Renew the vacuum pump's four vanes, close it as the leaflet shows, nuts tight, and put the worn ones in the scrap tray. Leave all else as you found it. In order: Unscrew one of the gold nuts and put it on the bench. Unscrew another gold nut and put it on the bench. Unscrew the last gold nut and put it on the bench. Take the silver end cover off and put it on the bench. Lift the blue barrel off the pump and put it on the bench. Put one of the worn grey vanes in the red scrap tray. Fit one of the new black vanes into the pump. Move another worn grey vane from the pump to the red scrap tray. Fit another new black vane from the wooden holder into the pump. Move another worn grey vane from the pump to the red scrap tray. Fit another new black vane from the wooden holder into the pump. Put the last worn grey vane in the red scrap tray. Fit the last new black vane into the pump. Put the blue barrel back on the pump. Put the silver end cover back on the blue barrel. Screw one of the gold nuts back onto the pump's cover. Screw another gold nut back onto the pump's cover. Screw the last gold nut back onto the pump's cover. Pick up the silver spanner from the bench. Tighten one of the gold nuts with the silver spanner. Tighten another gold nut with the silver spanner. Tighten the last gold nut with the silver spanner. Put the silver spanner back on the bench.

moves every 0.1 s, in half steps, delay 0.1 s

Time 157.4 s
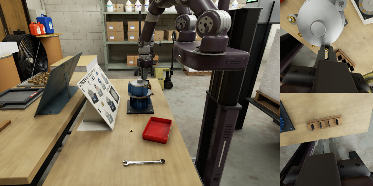C523 R519579578500600500497500600020e534454562 L507590514501600500432500573012e531475483

L502498496499396502500
L502498496499396502500
L502498496499402502510
L502498496500438500508
L503498499500486500500
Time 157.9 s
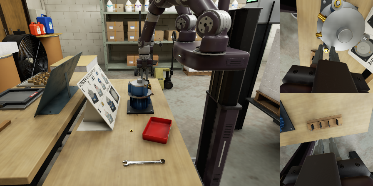C523 R519579578500600500497500600020e534454562 L507590513500600500401500489022e531475483

L503498499500542500500
L503498499500586500500
L501498498500604500500
L501498498500606500500
L501498498501604498500
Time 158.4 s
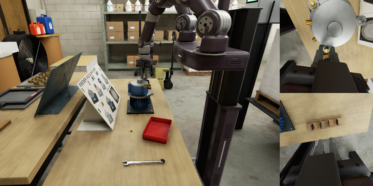C523 R519579578500600500497500600020e534454562 L507590514500600499417500556020e531475483

L503498499501604498500
L503498499503606499500
L503498499500606500500
L502498496500604500500
L501498498501604498500
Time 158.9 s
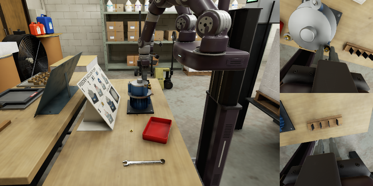C523 R519579578500600500497500600020e534454562 L507590514500600499493501600020e532475483

L501498498501604498500
L501498498500604500500
L504498497500606500500
L504498497500606500500
L501498498500604500500
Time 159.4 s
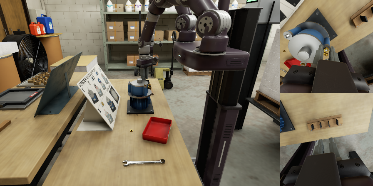C523 R519579578500600500497500600020e534454562 L507590514500600500580500560020e532475483

L501500498501604498500
L503500499501606498500
L504498497502606501500
L502498496502604501500
L502498496500604500500
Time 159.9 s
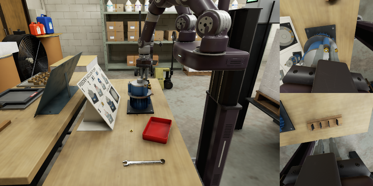C523 R519579578500600500497500600020e534454562 L507590514500600500593500464020e531475483

L503498499500606500500
L503498499500606500500
L501498498500604500500
L501498498501604498500
L503498499501606498500
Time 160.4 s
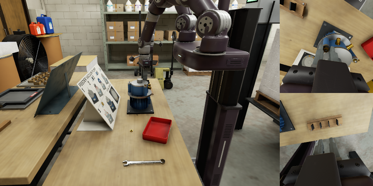C523 R519579578500600500497500600020e534454562 L507590514500600500520500402020e531475483

L504498497502598501500
L502498496502560501500
L501498498500520500500
hold
L503498499500498500480
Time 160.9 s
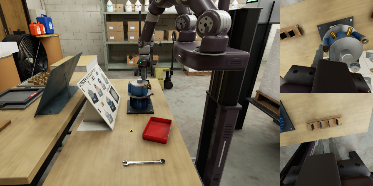C523 R519579578500600500497500600020e534454562 L507590514500600500463500407020e531475483

hold
hold
L502500496
hold
hold
L502500496500454500500
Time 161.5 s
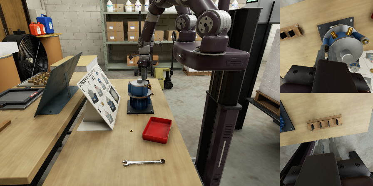C523 R519579578500600500497500600020e534454562 L507590514500600500464500407012e531475483

L502500496499408502500
L502500496499394502500
L502500496500392500500
L502500496500392500500
L502500496499392502500
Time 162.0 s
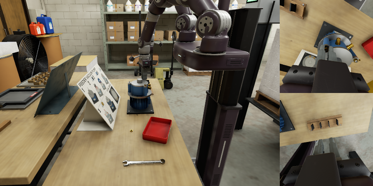C523 R519579578500600500497500600020e534454562 L507590514500600500538500407012e531475483

L502500496497392501500
L502498496500390500500
L502498496500392500500
L502498496498392499500
L502498496500392500500
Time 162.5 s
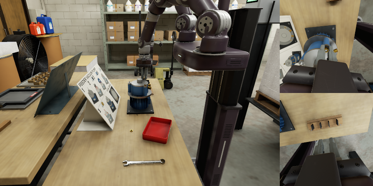C523 R519579578500600500497500600020e534454562 L507590514500600500599500486012e532475483

L502498496499392502500
L502498496497390501500
L502498496500392500500
L502498496500392500500
L502498496500392500500
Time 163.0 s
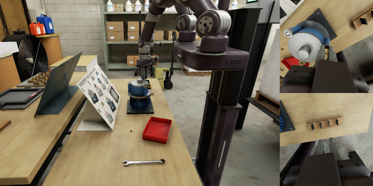C523 R519579578500600500497500600020e534454562 L507590514500600500554500584012e531475483

L502498496499392502500
L502498496499392502500
L504498497499390502500
L504498497500390500500
L504498497500392500500
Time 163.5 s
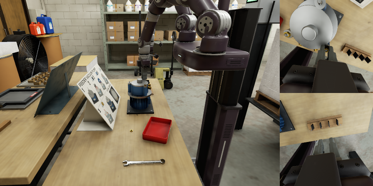C523 R519579578500600500497500600020e534454562 L507590514500600500464500593012e532475483

L504498497499392502500
L504498497499392502500
L504498497500392500500
L501498498500392500500
L501498498499398502500
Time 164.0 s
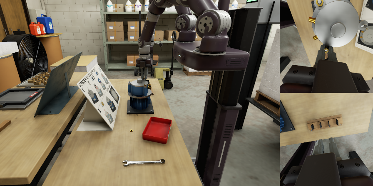C523 R519579578500600500497500600020e534454562 L507590514500600500401500516012e531475483

L503498499499438502500
L503498499500480500500
hold
hold
L502484496
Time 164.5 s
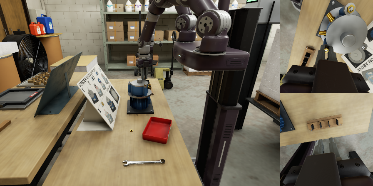C523 R519579578500600500497500600020e534454562 L507590514501600500405500468012e531475483

L502468496
L504460497
L500464491500504500500
L489478456500522500500
L480492416500544500500
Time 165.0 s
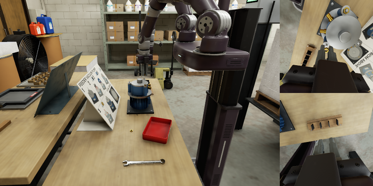C523 R519579578500600500497500600020e534454562 L506582512500600500404500472012e532468478

L475498400500554500500
L473500394498556499500
L473498394498556499500
L473498399500556500500
L476504402499556502500
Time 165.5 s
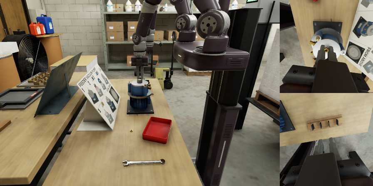C523 R519579578500600500497500600020e534455562 L499581487501600501401501517012e526464466

L478516406497556501500
Re501500498 L480540420497558501500e456524467
L484566434500558500500
L486582444500556500500
L487588446499556502500
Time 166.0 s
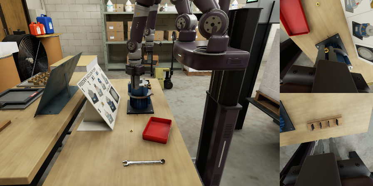C523 R519578578500600500497500600020e534455562 L493590465501600500424501565012e516468454

L488590449501556503500
L490592450501556503500
L490592450501556503500
L489590452501556503500
L490588457501550503500
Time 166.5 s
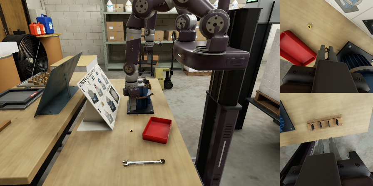C523 R519578578500600500497500600020e534455562 L489615451501600500468500595012e505490447

L493582465499540502500
L496562478499522502500
L499540493
L501518498
L503504499
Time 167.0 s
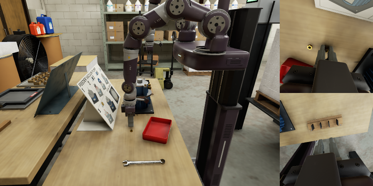C523 R519578578500600500497500600020e534455562 L487634444501600500496500600012e502509442

hold
hold
hold
L502500496500500500511
hold
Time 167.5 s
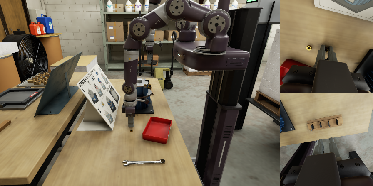C523 R519579578500600500497500600020e534455562 L487635444500600500496500600012e502510442

hold
L503500499
L503494499500502500500
L503470504500510500500
L504444509500522500500
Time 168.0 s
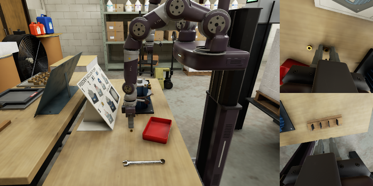C523 R519579578500600500497500600020e534455562 L487634444500600500497500600023e502509441

L510436516500546500500
L515438523501570498500
L517440529501582498500
L517440529500584500500
L517440529500584500500
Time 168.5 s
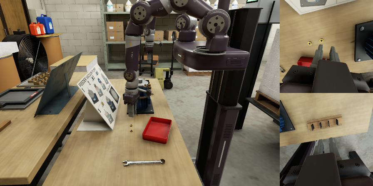C523 R519579578500600500497500600020e534455562 L490617450499600500552500586023e505490447

L517440529501584498500
L517442529501582498500
L517442529501582498500
L517440529501584498500
L517440529500584500500
